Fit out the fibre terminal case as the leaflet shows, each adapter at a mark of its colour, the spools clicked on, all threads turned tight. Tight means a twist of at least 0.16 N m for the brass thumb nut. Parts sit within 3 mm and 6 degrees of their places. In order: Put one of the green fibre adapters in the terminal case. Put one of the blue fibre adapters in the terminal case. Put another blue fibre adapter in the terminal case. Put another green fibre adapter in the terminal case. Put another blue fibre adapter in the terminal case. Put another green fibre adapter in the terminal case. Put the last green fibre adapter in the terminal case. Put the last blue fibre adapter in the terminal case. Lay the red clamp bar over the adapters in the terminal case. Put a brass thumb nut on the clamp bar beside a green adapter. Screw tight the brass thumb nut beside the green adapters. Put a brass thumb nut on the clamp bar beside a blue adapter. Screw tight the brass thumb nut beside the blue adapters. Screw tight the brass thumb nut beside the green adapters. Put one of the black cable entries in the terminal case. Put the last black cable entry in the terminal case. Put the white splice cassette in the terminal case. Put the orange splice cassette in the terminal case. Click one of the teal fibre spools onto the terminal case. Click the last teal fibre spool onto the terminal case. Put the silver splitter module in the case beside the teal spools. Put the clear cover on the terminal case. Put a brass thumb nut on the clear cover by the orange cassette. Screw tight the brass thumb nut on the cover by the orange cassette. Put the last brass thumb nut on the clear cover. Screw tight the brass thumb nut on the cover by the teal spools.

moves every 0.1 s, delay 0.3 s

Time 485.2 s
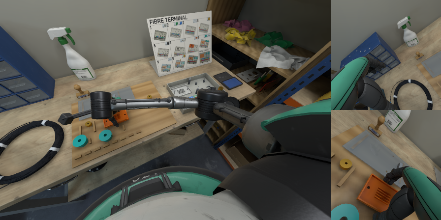C555 R442607314500600500456500590075t515502624i524592626m506592626r490540566l478539560e537571306 L382515278500600500548500412096t515512623i521394624m504394625r487393622l472396602e375524198 E482552

hold
Rm500495500
Rt500504500i500496500m500495500
Rt500504500
Rt500499500i500496500m500500499
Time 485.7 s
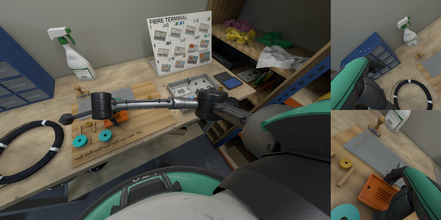C555 R442607314500600500456500590069t515505624i524589626m506589626r490540566l478539560e537572306 L382515278500600500548500412096t515512623i521394624m504394625r487393622l472396602e375524198 E482552

Rt501508500i499498500m500497499
Rt501524498i499491500m500489498r500500498l501501498
Rt503539493i499484499m500482497r500500497
Rt502538492i499482498m500481496l501500497
R500497500t502535493r500500497l500500497
R500492500t502531495i499483499m499482497r500500497
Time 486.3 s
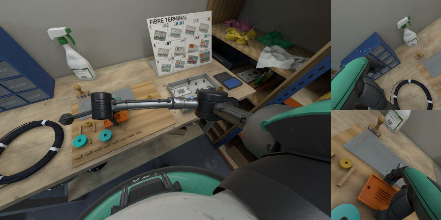C555 R442607314500600500456500590063t515508624i524586626m506586625r490540565l479539559e537572306 L382515278500600500548500412096t515512623i521394624m504394625r487393622l472396602e375524198 E482552

R500487500t501526496i499487499m499485498l500500498
R501486500t501521498i499490500m499488499r500500497l501501498
R500489500t501516499i499492500m500491499l501501498
Rt500513499i500494500m500492499r500501497l500501498
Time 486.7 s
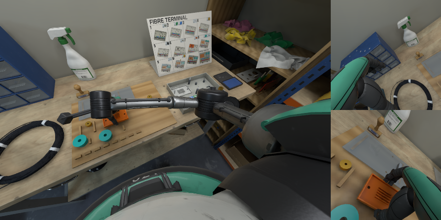C555 R442606314500600500456500590062t515509624i524586626m507586625r490540562l479540556e537571306 L382515278500600500548500412096t515512623i521394624m504394625r487393622l472396602e375524198 E482552

Rt500511499m500493499l500500498
Rt501516499i500492500m500491499l500501498
Rt501522498i499490499m500488498r499501499
R505494502t501524498i499489499l500501499e504495504
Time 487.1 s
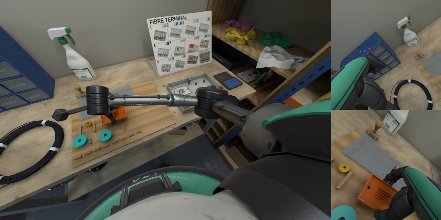C555 R442601314500600500456500590063t515508624i524586626m506586625r490541558l479541553e536570307 L382515278500600500548500412096t515512623i521394624m504394625r487393622l472396602e375524198 E482552

R513484507m500488498r500501499
R525481515t501522498r500501499
R538487522
R547494527500501500500
R550498529t501520498i499491500m499489498r500501499e551494503
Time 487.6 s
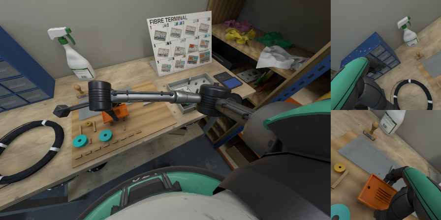C555 R446598316500600500456500590062t515508624i524585625m507586625r490542557l478542551e538569309 L382515278500600500548500412096t515512623i521394624m504394625r487393622l472396602e376524198 E482552

R550500529500501499500e552492500
R550499529e551491496
R550499529e550489491
R550500529t501521498e548487489
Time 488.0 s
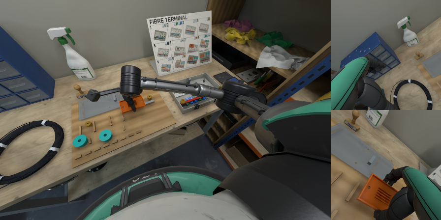C555 R464595327500600501457500590063t515508624i524586625m506585625r490543556l478542551e556567311 L382515278500600500548500412096t515512623i521394624m504394625r487393622l472396602e375524198 E482552

R550500529499501499500
R550500528
R549499529500501500500
R550499529
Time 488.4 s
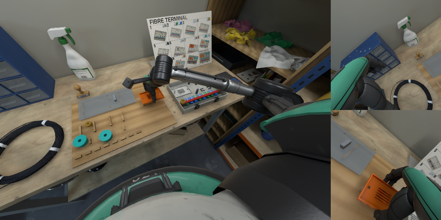C555 R482595339501600501457500590063t515508624i524586625m506585625r490543556l478542551e577562308 L382515278500600500548500412096t515512623i521394624m504394625r487393622l472396602e375524198 E482552

R550501529
R549503529500501499500
R541508524
R529515517500501500500
